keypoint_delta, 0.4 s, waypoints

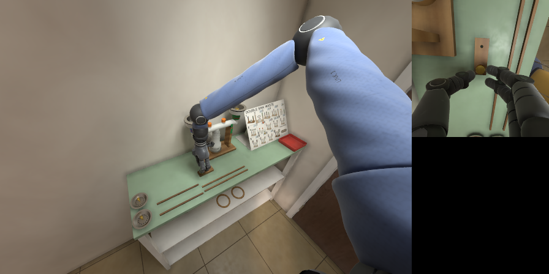R -28 643 533, 0 100 -1, 48 0 -88, 22, tips 0 -23 177, 15 22 178, -15 21 178. Base. Head -8 38. Camera 716, 0 62 78, 100 0 0

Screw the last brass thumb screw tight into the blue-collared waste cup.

R501526499497500505501501497t500500500i500500500m500500500 B500500500 E501500
